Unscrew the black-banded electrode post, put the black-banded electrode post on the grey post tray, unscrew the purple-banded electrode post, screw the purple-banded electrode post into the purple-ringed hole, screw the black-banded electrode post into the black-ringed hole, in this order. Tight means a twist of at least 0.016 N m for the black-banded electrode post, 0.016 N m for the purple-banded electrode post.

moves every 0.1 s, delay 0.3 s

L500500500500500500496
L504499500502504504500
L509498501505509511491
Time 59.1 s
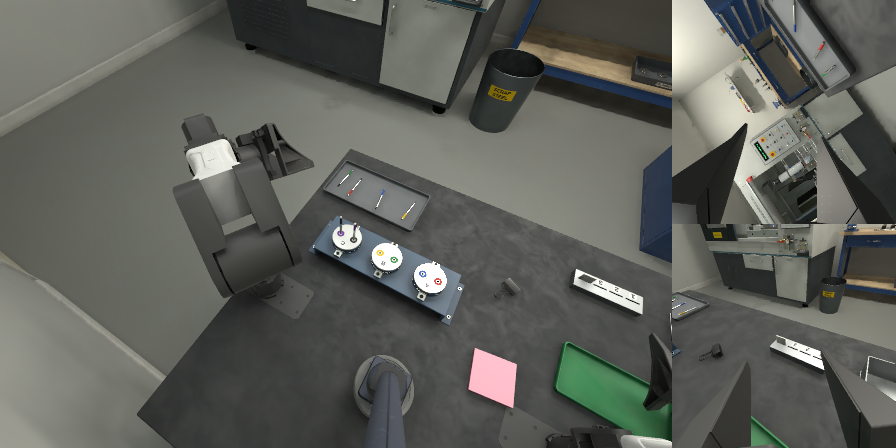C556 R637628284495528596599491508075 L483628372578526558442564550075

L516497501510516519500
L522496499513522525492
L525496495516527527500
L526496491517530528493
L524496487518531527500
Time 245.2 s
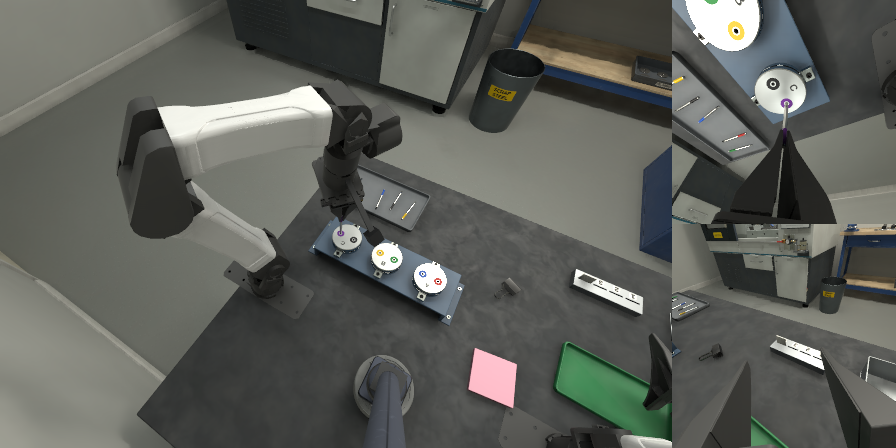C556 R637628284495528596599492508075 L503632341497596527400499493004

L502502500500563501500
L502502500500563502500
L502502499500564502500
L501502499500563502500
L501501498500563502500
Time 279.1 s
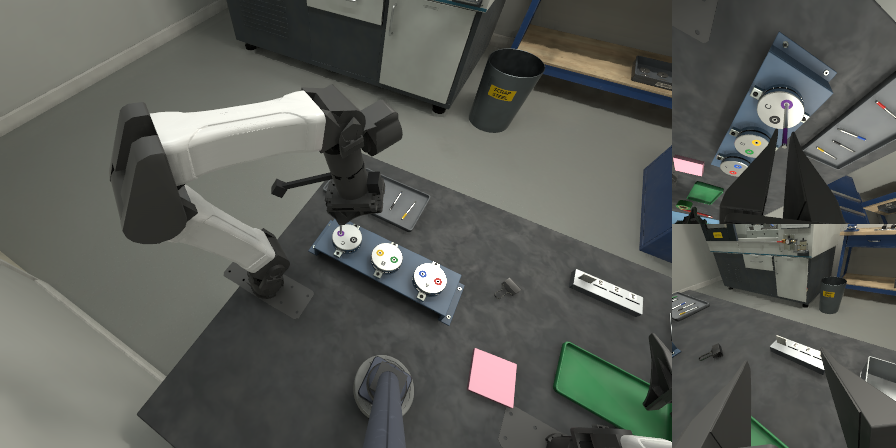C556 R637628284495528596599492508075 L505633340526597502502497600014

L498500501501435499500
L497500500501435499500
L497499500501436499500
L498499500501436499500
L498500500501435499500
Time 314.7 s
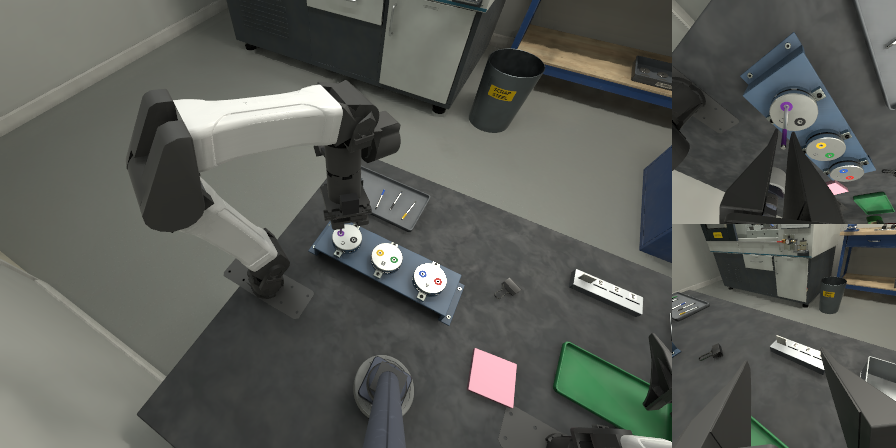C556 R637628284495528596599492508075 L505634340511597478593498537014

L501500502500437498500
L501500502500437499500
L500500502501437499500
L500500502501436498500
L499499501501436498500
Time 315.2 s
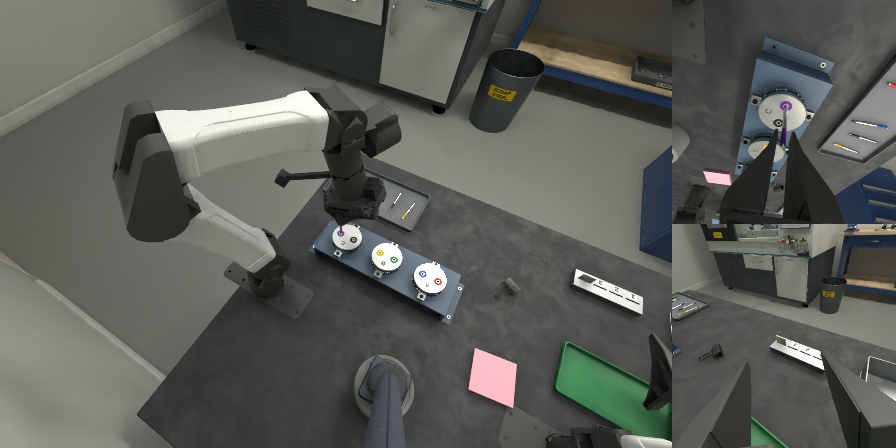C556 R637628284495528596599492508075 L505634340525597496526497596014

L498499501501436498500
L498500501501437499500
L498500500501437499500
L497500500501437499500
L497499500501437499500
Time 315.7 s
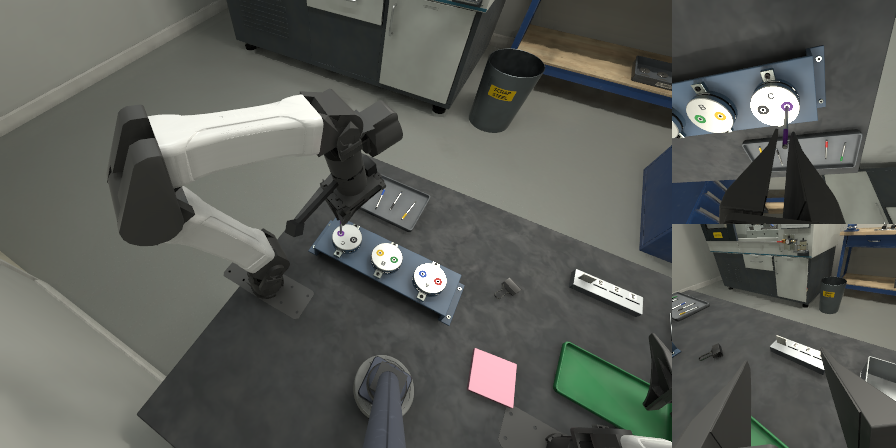C556 R637628284495528596599492508075 L504634341515596523422497563014

L497499500501437499500
L498500499501438499500
L498500498501441499496
L499500499501459499500
L499500500501481500497
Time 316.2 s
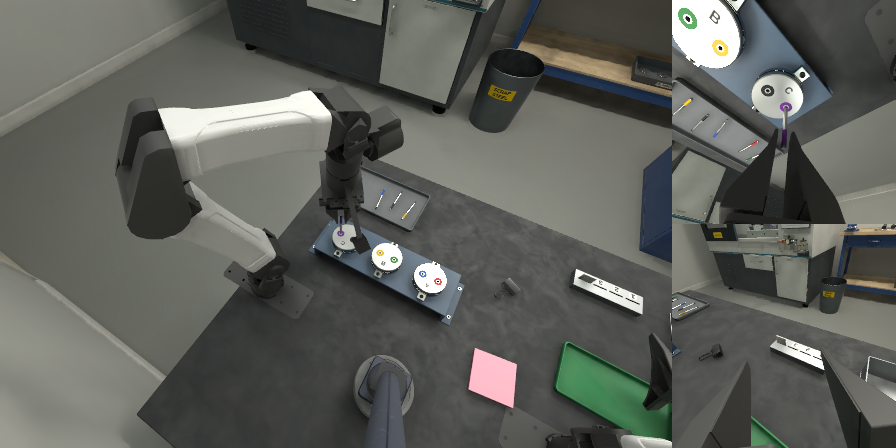C556 R637628284495528596599492508075 L503634340492596526403499476014

L500500500500495500500
L499500500500499501497
hold
L499500500500503500500
L500500501500523501500
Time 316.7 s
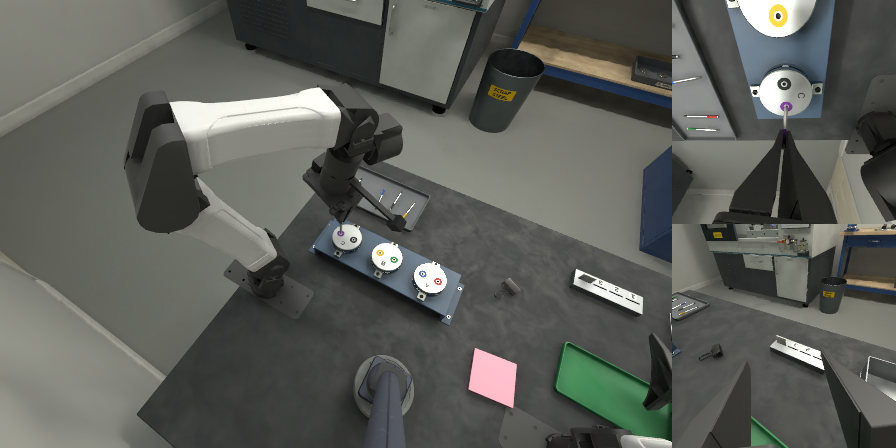C556 R637628284495528596599492508075 L503634340482596521424500436004

L500500502500545501500
L500500503500559502504
L501500503500563501500
L502500502500563501500
L503500502500563501500
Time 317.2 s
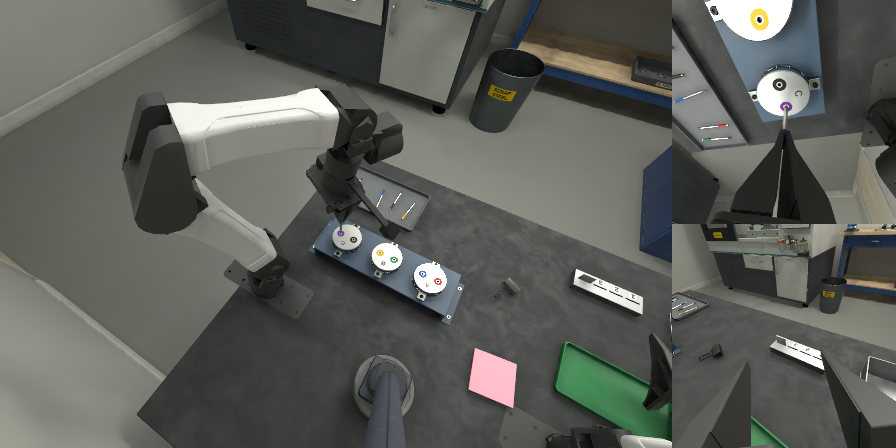C556 R637628284495528596599492508075 L503634340490596526406499467004

L503500502500563501500
L503500502500563501500
L503500501500564501500
L503500500500564501500
L503500500500563501500
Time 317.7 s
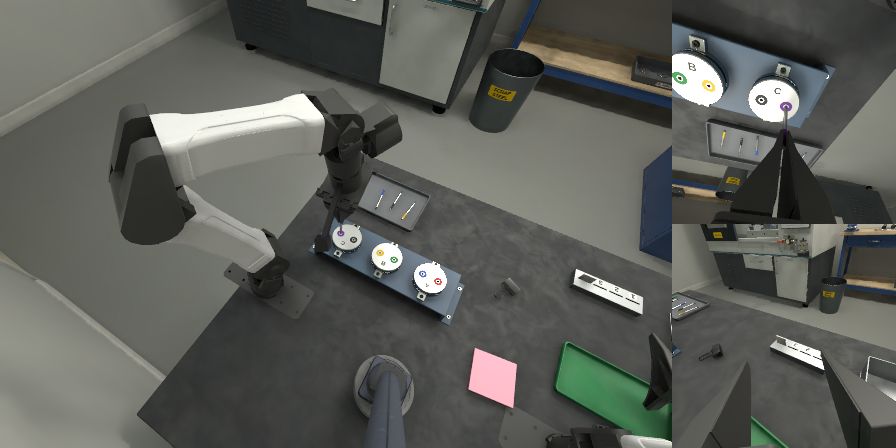C556 R637628284495528596599492508075 L504634341517596520430497572004

L503500499500564501500
L503500499500563500500
L502500498500564500500
L501500497499563500500
L501500497499563500500
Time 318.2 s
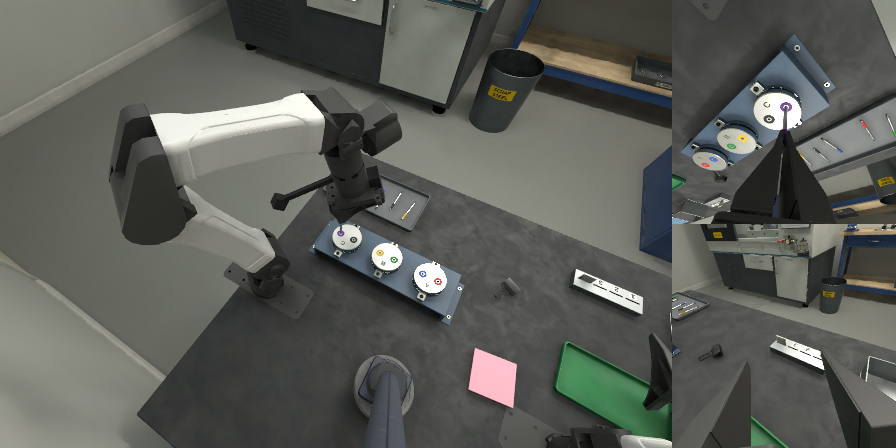C556 R637628284495528596599492508075 L505634341524597496528497596004

L500500497499563501500
L499500497499559501500
L499500498499541500500
L500500498
L501500498499505500500
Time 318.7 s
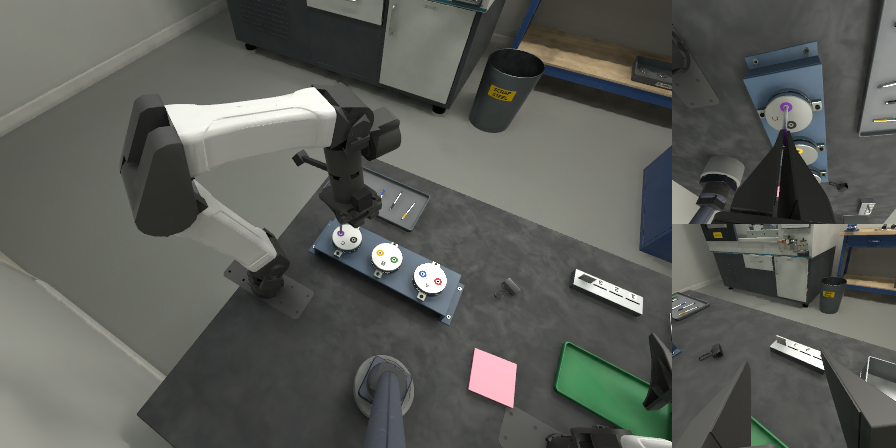C556 R637628284495528596599492508075 L505634340510597478594499535004

L501500499
hold
L501500499499500500510
hold
hold
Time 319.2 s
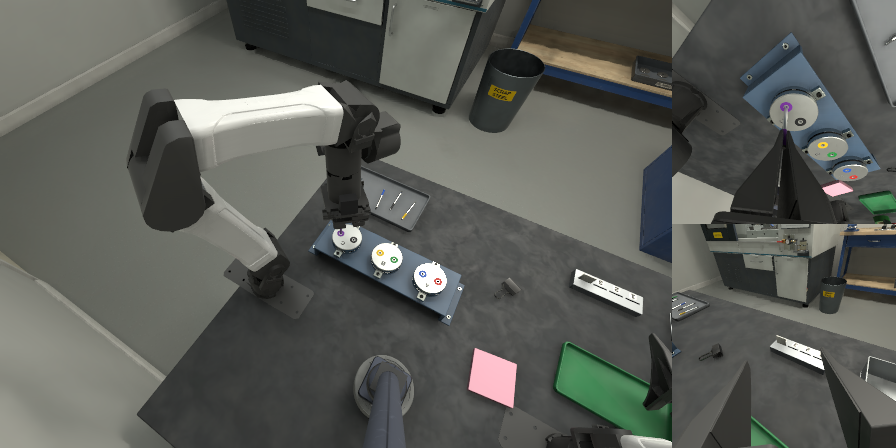C556 R637628284495528596599492508075 L504634339503597476599499510004

hold
L500499499500497499500
L501500500500477499500
L502500501500455498500
L503500501500442498500
L502500501500437498500
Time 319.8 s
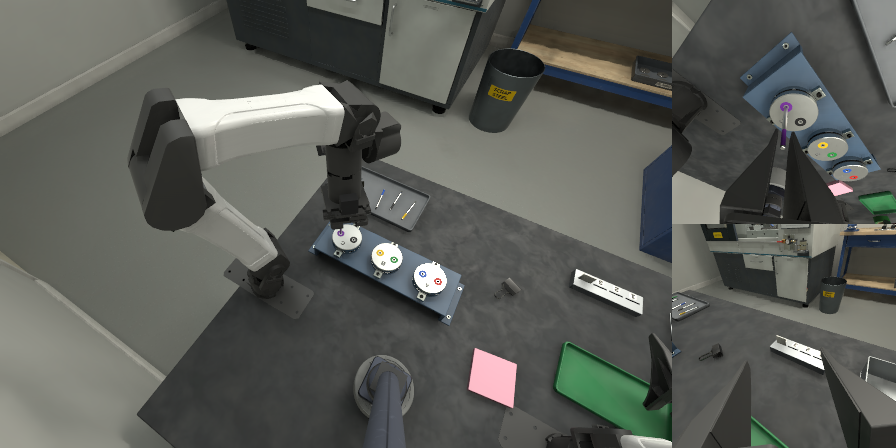C556 R637628284495528596599492508075 L504634339504597476599499514014

L501500501500437499500
L501500501500438499500
L501500501500439498500
L500500502501438498500
L500500502501438498500
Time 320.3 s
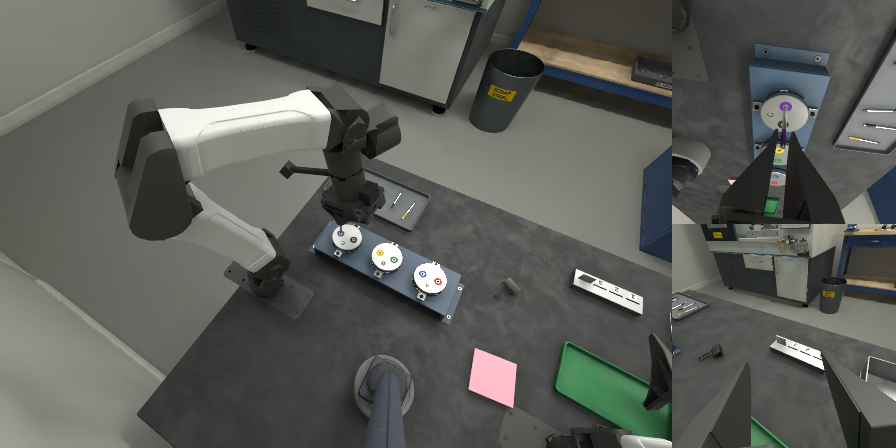C556 R637628284495528596599492508075 L505634340523597491545497589014

L499500502501438498500
L498500502500438498500
L498500501500437499500
L498500500500438499500
L497500500501437499500
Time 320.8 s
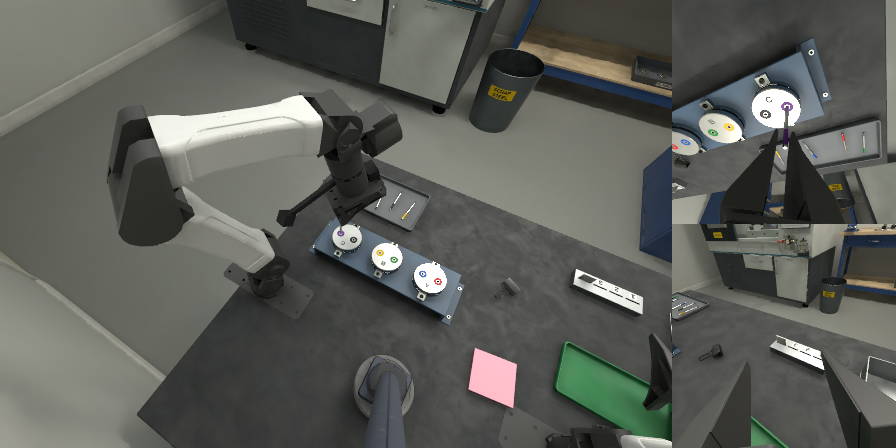C556 R637628284495528596599492508075 L504634341521596516448497585014

L497500500501437499500
L497499500501438499500
L498499499501437499500
L498500499501442500496
L499500500501461500500
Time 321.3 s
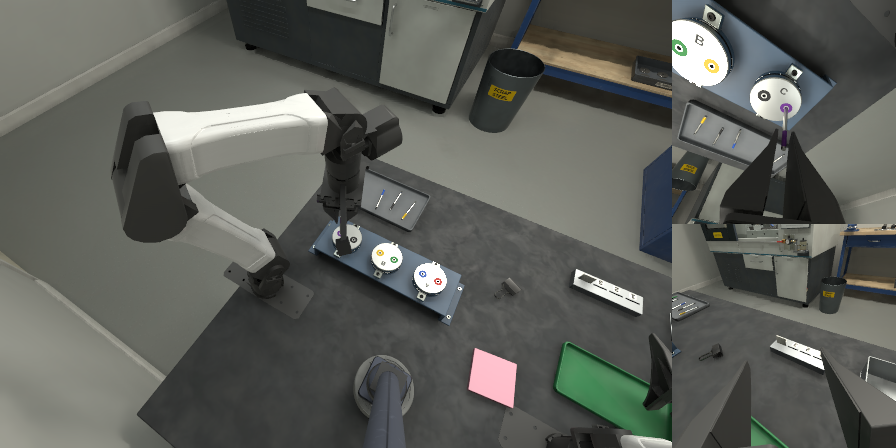C556 R637628284495528596599492508075 L503634340496596527401499489014

L499500501501482500497
hold
L499500500500499501497
hold
L499500501500503501500
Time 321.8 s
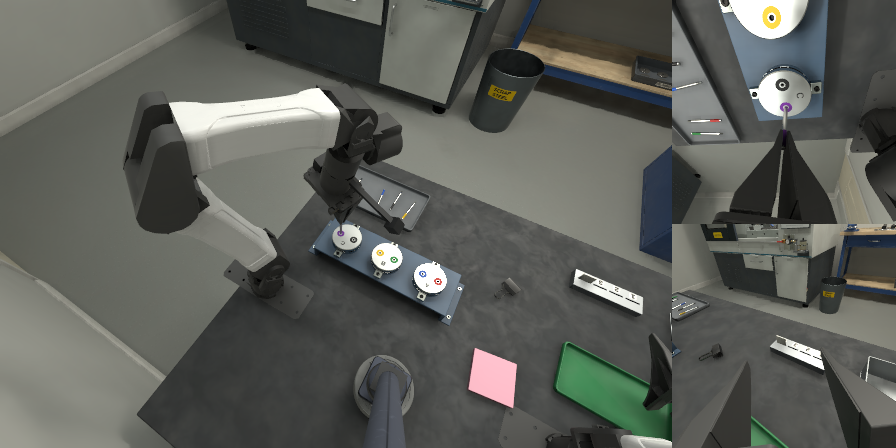C556 R637628284495528596599492508075 L503634340483596522421500439005

L499500502501522501504
L500500502500544501500
L500500503500558501500
L501500503500562501500
L502500502500562501500
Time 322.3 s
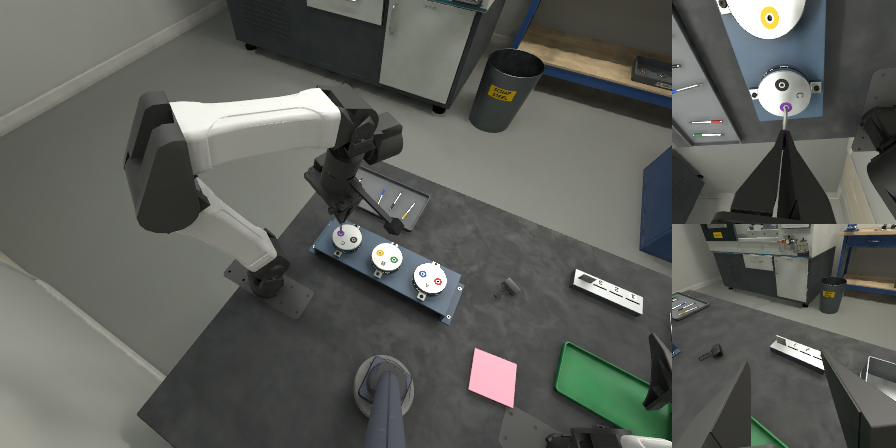C556 R637628284495528596599492508075 L503634340487596524412500453004

L503500502501562501500
L503500502501562501500
L503500502500562501500
L503500501500562501500
L503500500500563501500
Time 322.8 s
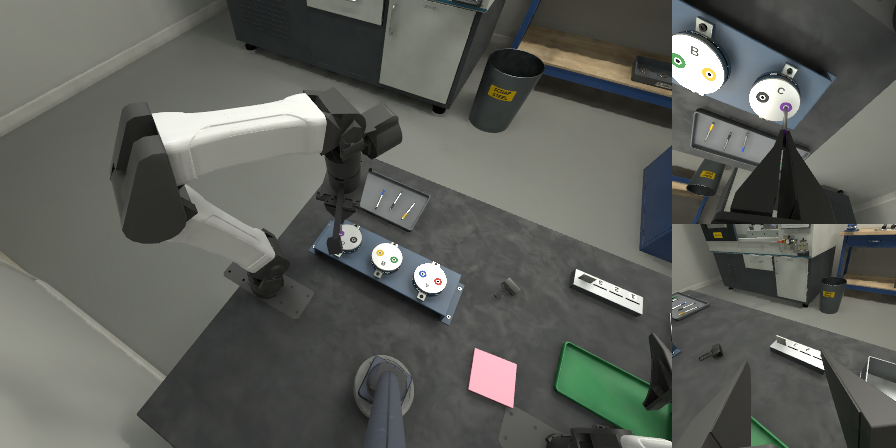C556 R637628284495528596599492508075 L504634341514596523419497558004

L503500500500563500500
L503500499500562500500
L503500499500562500500
L502500498500562501500
L502500497499563501500
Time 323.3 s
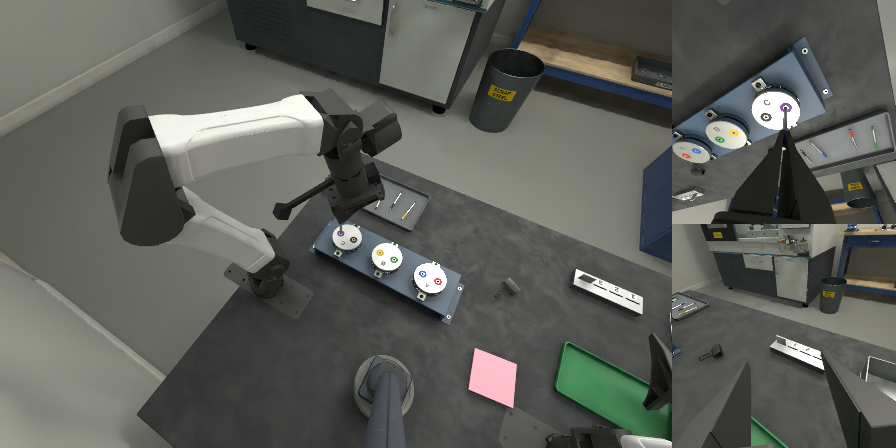C556 R637628284495528596599492508075 L504634341525597501509497600004

L501500497499562500500
L500500497499563500500
L499499496499559500500
L500499497499540501500
L500499498499519500500
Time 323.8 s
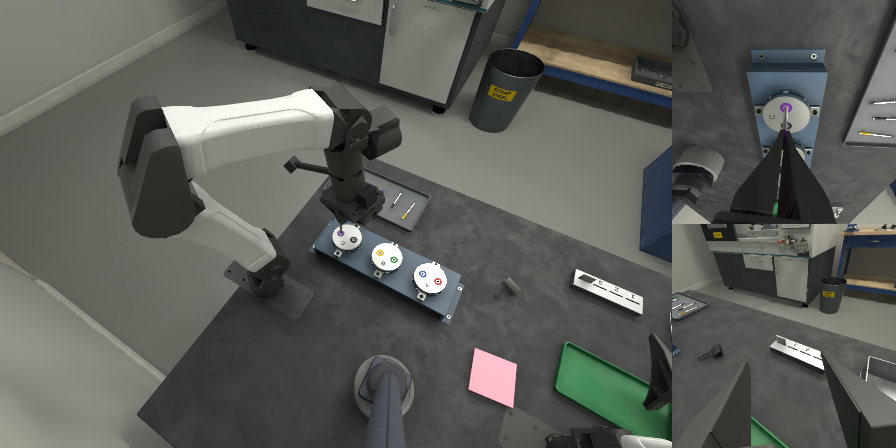C556 R637628284495528596599492508075 L505634340512597480590498544004

hold
hold
L501499498499500500510
hold
hold
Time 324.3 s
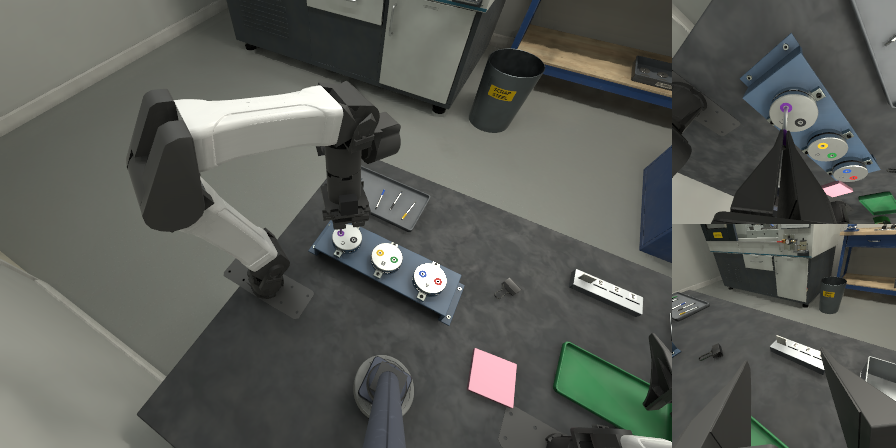C556 R637628284495528596599492508075 L504634339503597476599499510004

L500500499
L500500499499497500500
L501500499499477499500
L502500500500455498500
L502500501500442498500
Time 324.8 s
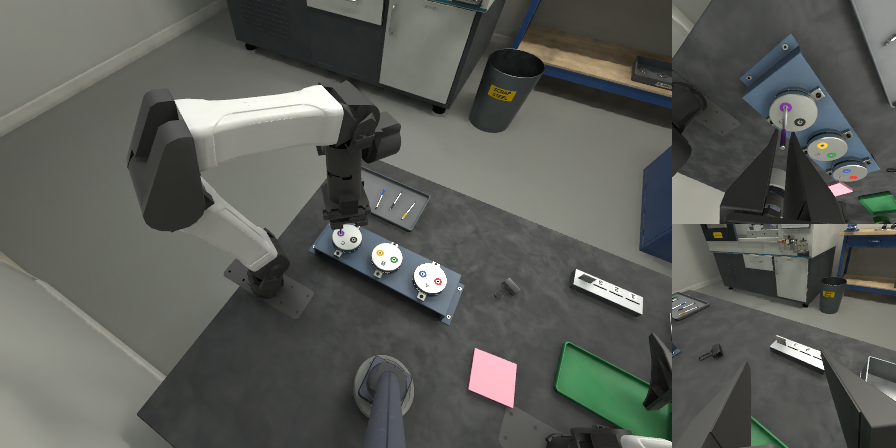C556 R637628284495528596599492508075 L504634339504597476599499511014

L502500501500439499500
L502500501500438499500
L501500502500438498500
L500500502500438498500
L500500501500439498500
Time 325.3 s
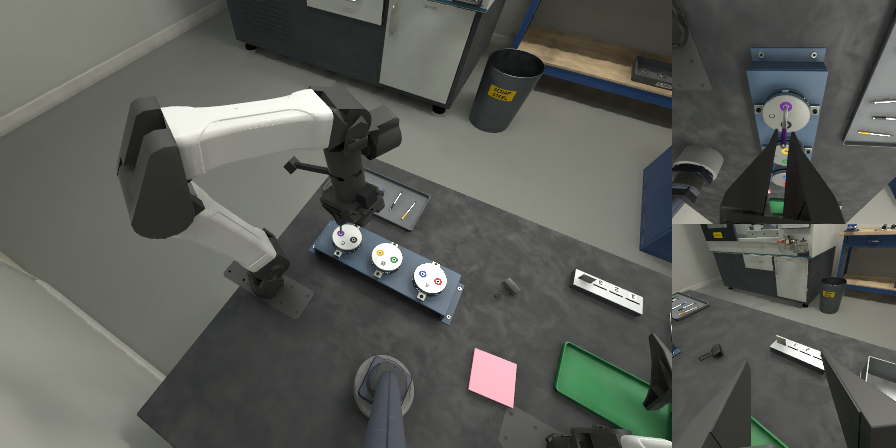C556 R637628284495528596599492508075 L505634340521597488556497583014

L500500502501437498500
L499500502501438498500
L499500502501438499500
L498500501500438499500
L498500500501439499500
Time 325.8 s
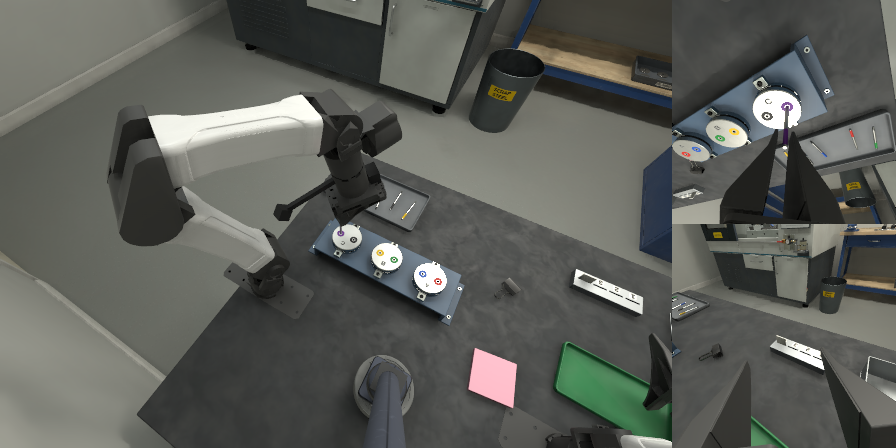C556 R637628284495528596599492508075 L504634341523596514459497591014

L497500500501439499500
L497500500501438499500
L497499500501438499500
L498499500501439499500
L498499499501442499495
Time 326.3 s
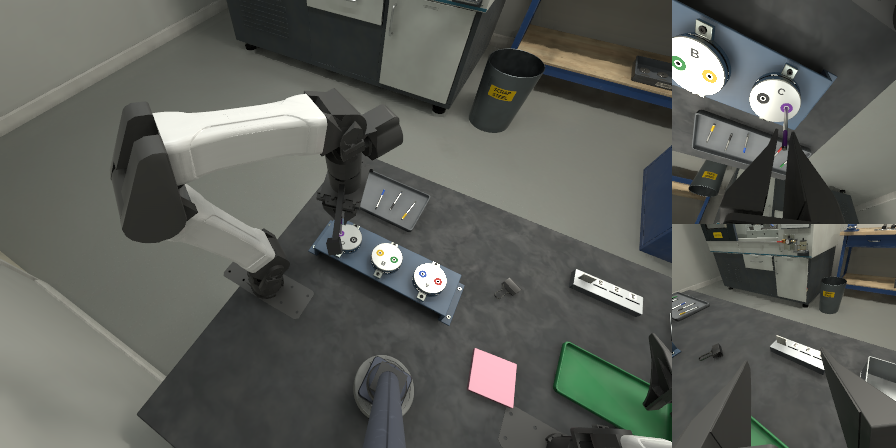C556 R637628284495528596599492508075 L503634340499596527400498502014

L498500500501461500500
L499500501501482501497
hold
L499500501501503501500
L499500502500523500500
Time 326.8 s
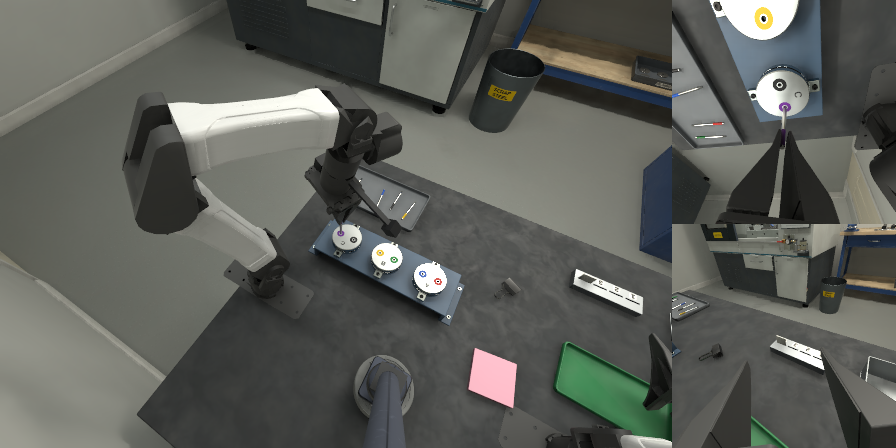C556 R637628284495528596599492508075 L503634340484596522419500442004

L500500503500544501497
L501500503500558501500
L501500503500561501500
L502500502500561501504
L502500502501561501500
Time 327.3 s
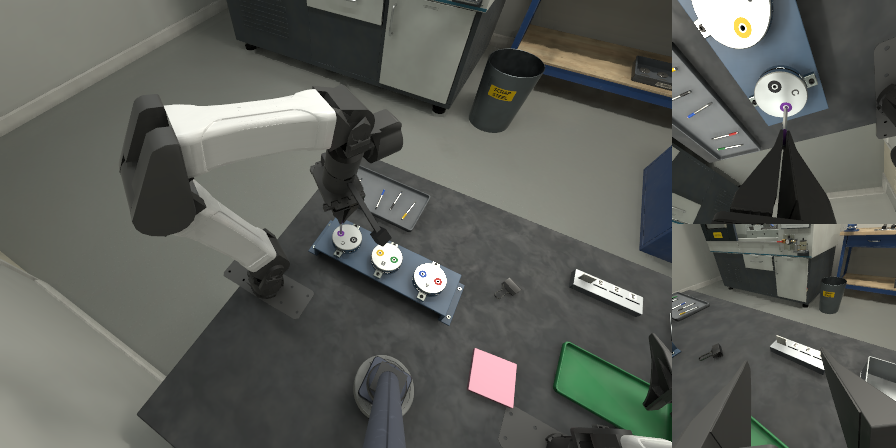C556 R637628284495528596599492508075 L503634340494596527401499484004

L503500502501562501500
L503500502501562501500
L504500501500563501500
L503500500500563501500
L503500500500562500500
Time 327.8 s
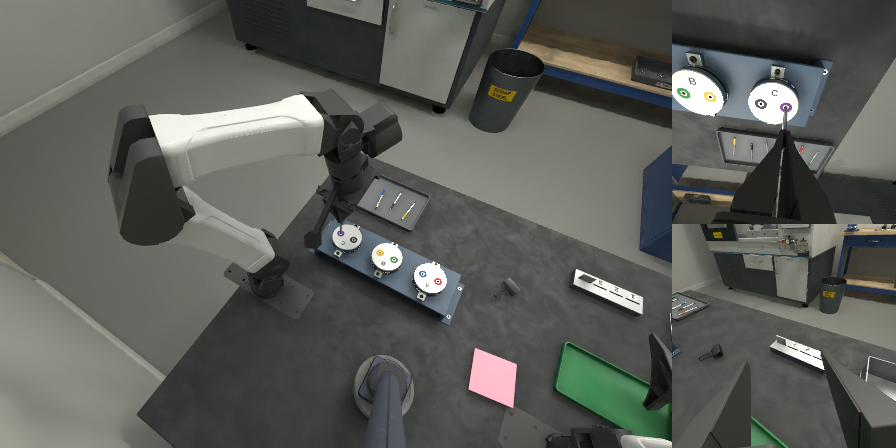C556 R637628284495528596599492508075 L504634341518596520434497575004

L503500499499561500500
L503500499499562501500
L502500498500563501500
L501500498500562500500
L500500498499563500500
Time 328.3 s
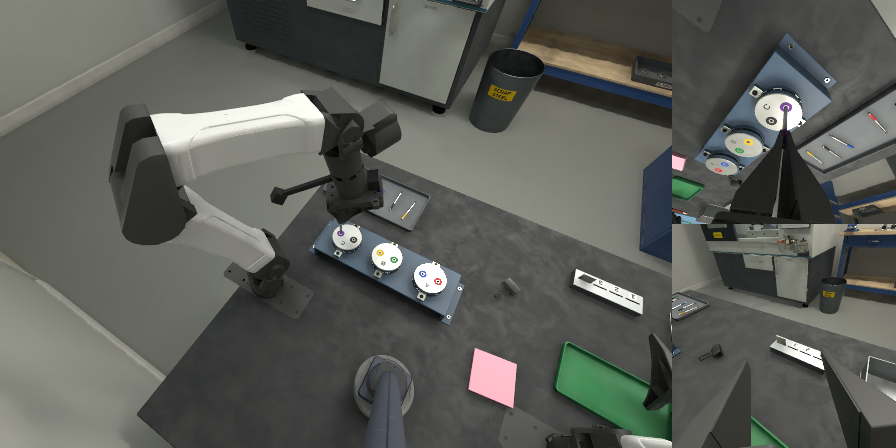C556 R637628284495528596599492508075 L505634340523597492539498592004

L500500497499563500500
L500500497499559501500
L500500497499539500500
L500500498499518500500
hold
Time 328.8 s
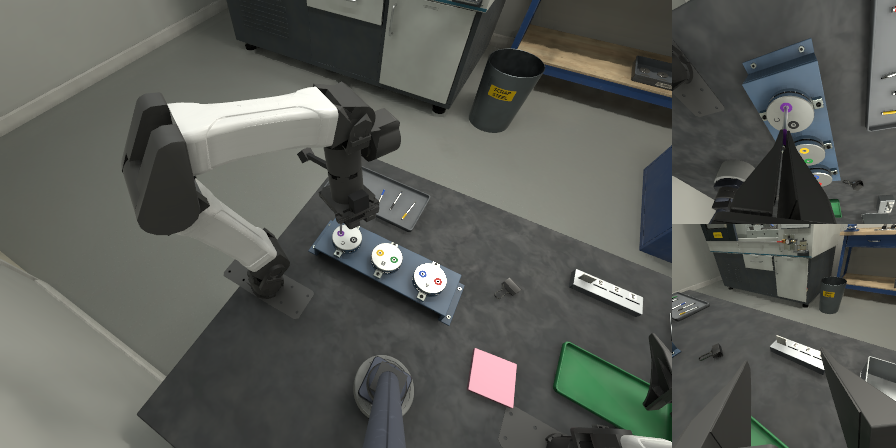C556 R637628284495528596599492508075 L504634340507597477597499525004

hold
L501500499499501500512
hold
hold
hold
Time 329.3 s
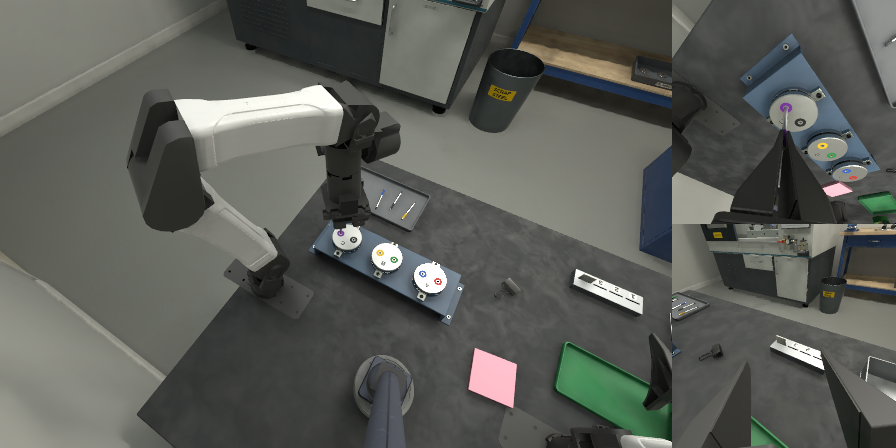C556 R637628284495528596599492508075 L504634339503597476599499510011

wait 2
L501487498502497497500
L502476499504492495503
L508478505505481497500
L513490511505470500500
L517501516504463504500
L519507518503460505503
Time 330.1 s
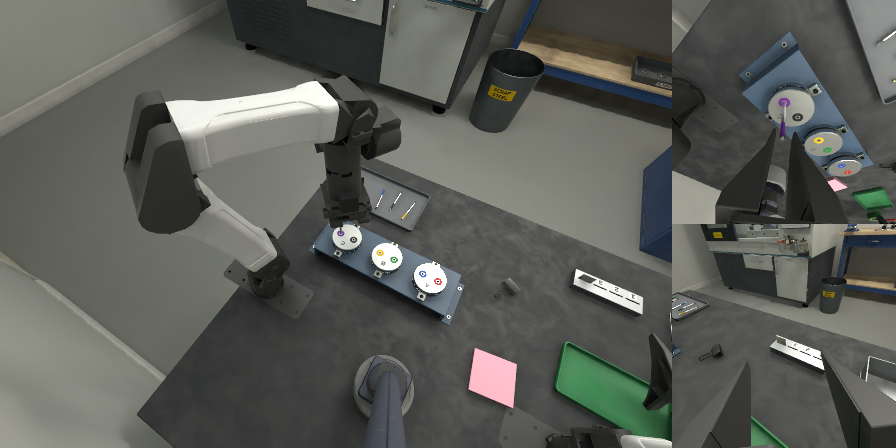C556 R637628284495528596599492508075 L506628340509598481598495521019

L520511519502459505500
L519512520502458505500
L520512520502459504500
L520512520503459503500
L520513519503458501500
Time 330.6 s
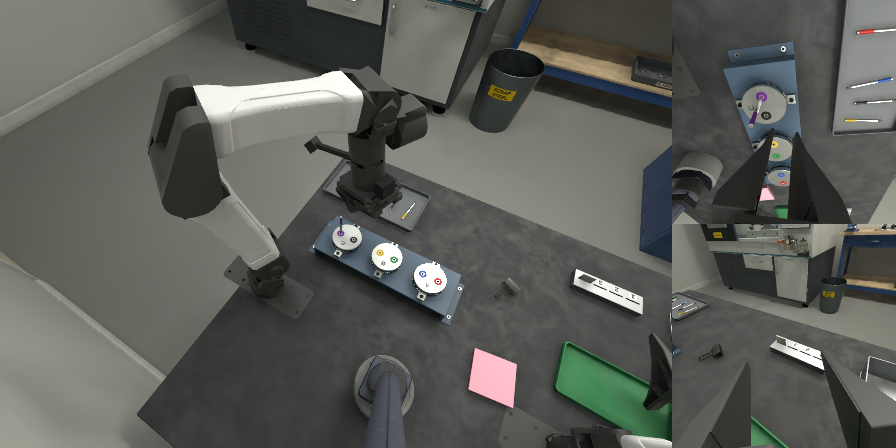C556 R637628284495528596599492508075 L513631347511599491571499570022

L520513519503458500503
L520514519503459499500
L520514519504460498500
L520514519504459497500
L521514519504460495500
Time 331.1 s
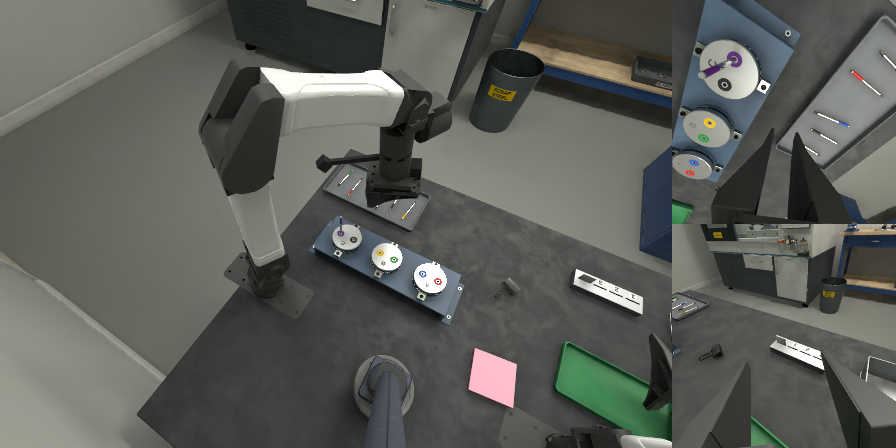C556 R637628284495528596599492508075 L522637356510599502511497599025

L521515519504459494500
L520515519504460493500
L517515517503463493500
L514515514502469493500
L509516509502477495500
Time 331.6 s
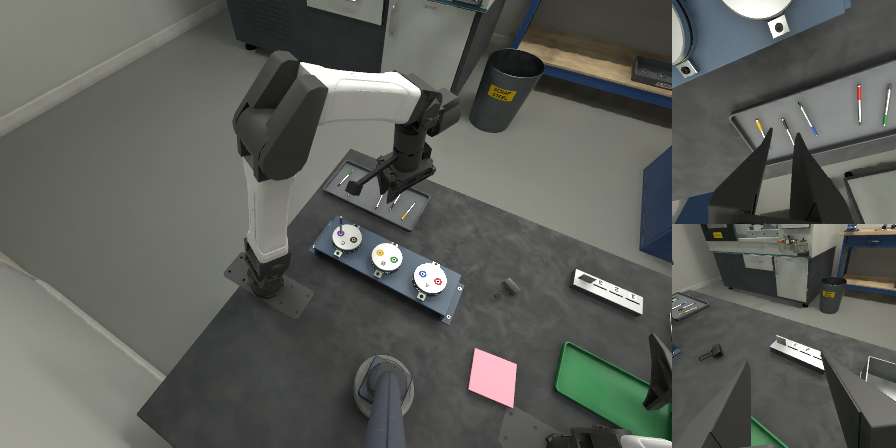C556 R637628284495528596599492508075 L532643364511598514447494585025

L505518505502485497500
L501513502501492498500
hold
L500502501
hold
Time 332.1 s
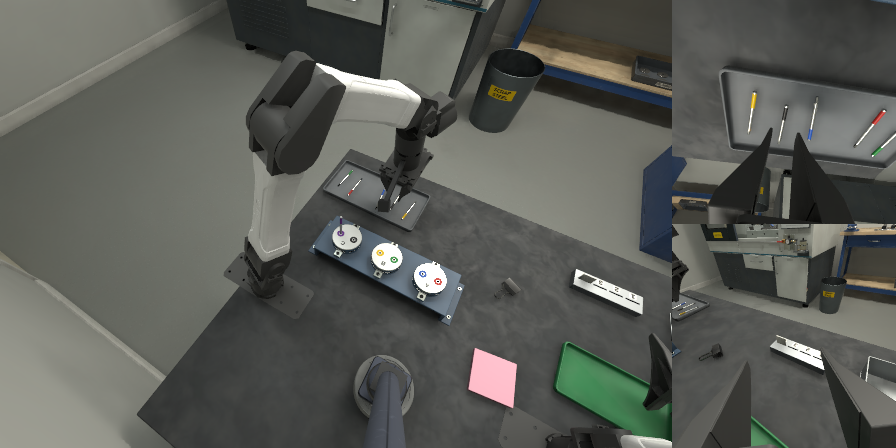C556 R637628284495528596599492508075 L536651368512597522418497557025

L501502501500499500493
L501509502
L501517503501498500500
L500517503501498500497
L500513502
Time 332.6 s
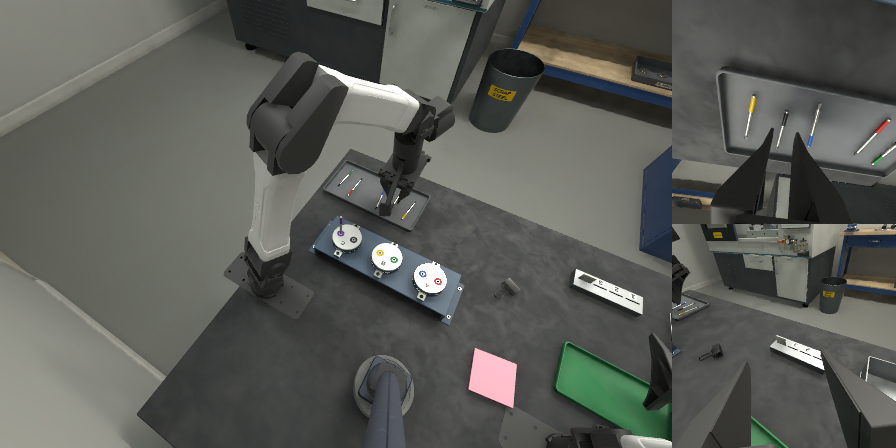C556 R637628284495528596599492508075 L536653369512597522417498556018

L500507501
L500504501
hold
hold
hold
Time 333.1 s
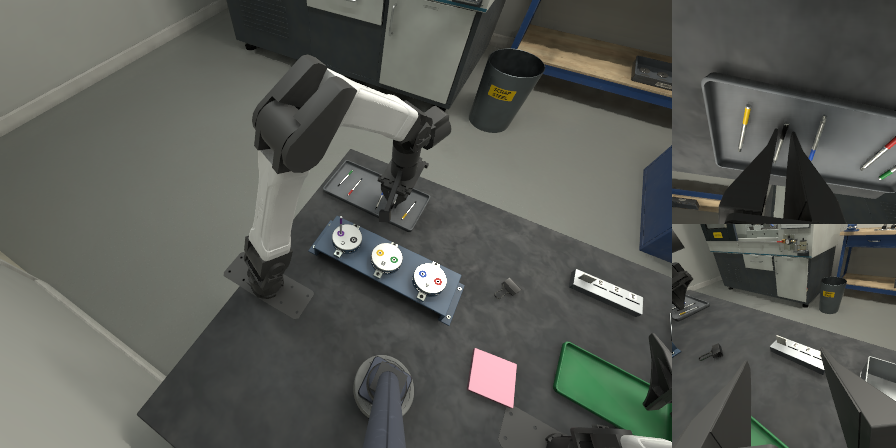C556 R637628284495528596599492508075 L537658369512597522417498555015

L500501501500500500497
hold
L500501501500500500497
hold
L500501501500499500497
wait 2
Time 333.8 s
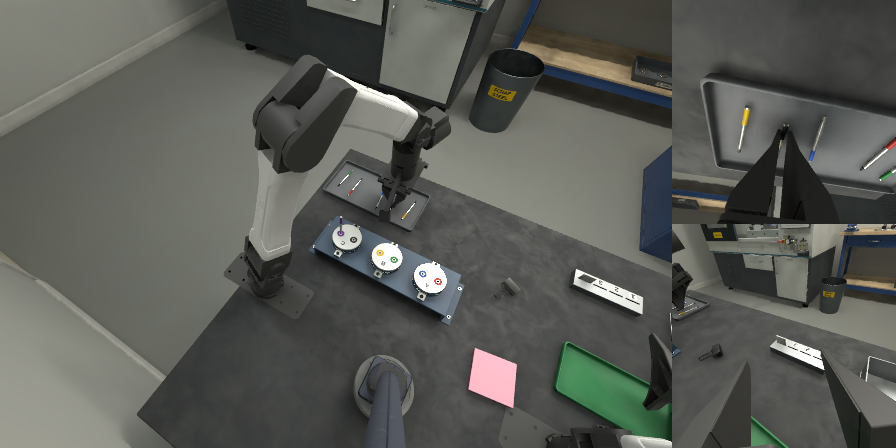C556 R637628284495528596599492508075 L536658369512597522417498555009

L500501501500500500500
L500501501500500500497
hold
hold
L500487500500499500506
L500474496498498499500
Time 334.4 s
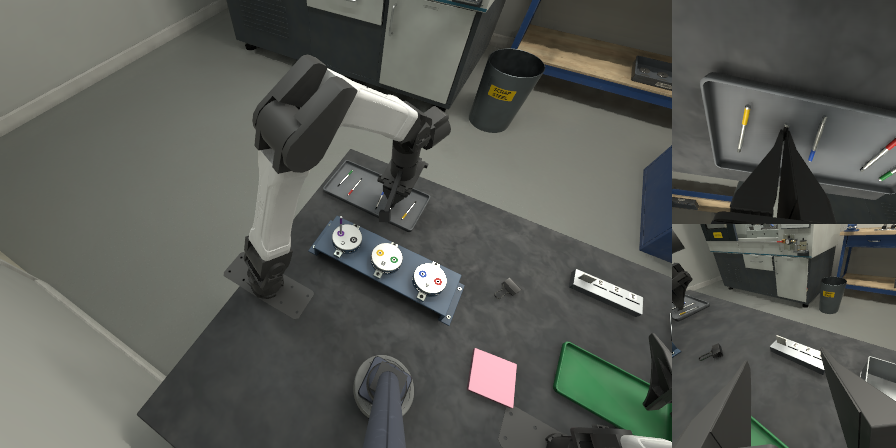C556 R637628284495528596599492508075 L536658369512597522416498555004

L501466479493493498500
L500468459488488498500
L498474443484483499500
L497480436483481499500
L496484434483481500500
L496485432483480501500
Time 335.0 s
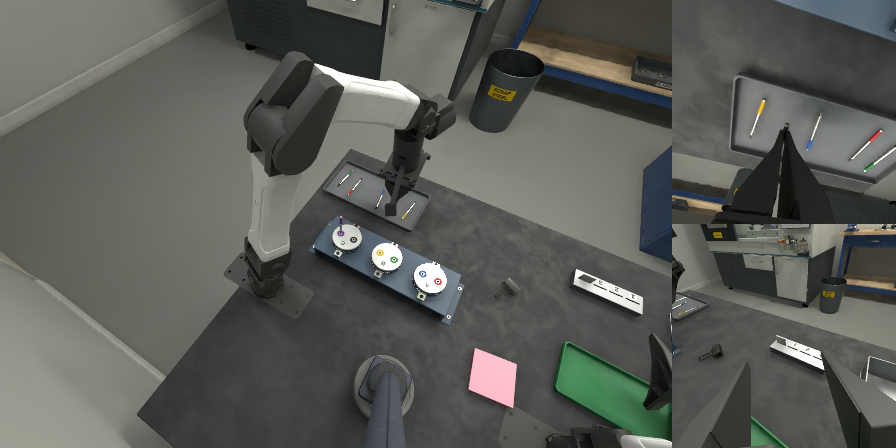C556 R637628284495528596599492508075 L537646359512598513411505546004

L496485433483480502500
L495486433482480503500
L495487433482480505500
L495489435482480506500
L496497446484482505500
